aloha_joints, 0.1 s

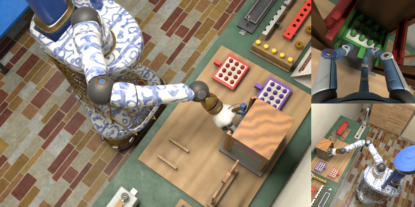R joints 43 76 73 93 58 -44 -19, 753 6 908, 74 3 -67, 1 -100 -4, 30, tips 0 -35 148, 12 12 148, -11 12 149. Torso joints 528. Base. Camera 855 -412 2305, -29 22 -93, 80 58 -11
[0.757, 1.320, 1.281, 1.626, 1.011, -0.776, -0.326, 0.21, 0.000, -0.035, 0.148, 0.012, 0.012, 0.148, -0.011, 0.012, 0.149, 0.528, 0.000, 0.000, 0.000]

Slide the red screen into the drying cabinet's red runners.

[0.758, 1.320, 1.282, 1.627, 1.011, -0.776, -0.325, 0.19, 0.000, -0.031, 0.147, 0.014, 0.010, 0.147, -0.013, 0.009, 0.148, 0.528, 0.000, 0.000, 0.000]
